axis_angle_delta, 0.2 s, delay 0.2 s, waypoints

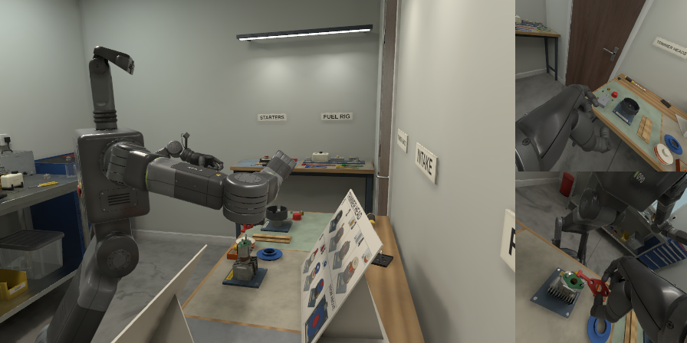R 345 -220 1029, 0 0 -100, -71 70 0, 16, tips 17 24 107, 17 66 108, 6 44 67, -10 42 60, -21 40 54. L 460 303 1102, 14 -81 -57, -99 -17 0, 28, tips 16 -17 107, 16 -76 107, 6 -44 74, -10 -40 66, -22 -39 60. Base. Camera -142 -1153 1420, 48 85 -20, 87 -50 -3

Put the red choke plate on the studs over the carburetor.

right position: -2.9 -2.6 -0.8; rotation: -0.62 -0.12 0.77 5.6; gripper: 1.2; thumb: 0.0 0.1 -0.1; index: 0.0 -0.4 -0.1; middle: 0.0 0.0 0.0; ring: 0.0 0.0 -0.1; little: 0.0 0.0 0.0
left position: 0.0 0.0 0.0; gripper: 2.8; thumb: 0.0 0.0 0.0; middle: 0.0 0.0 0.0; ring: 0.0 0.0 0.0; little: 0.0 0.0 0.0
base: 0.0 0.0 0.0
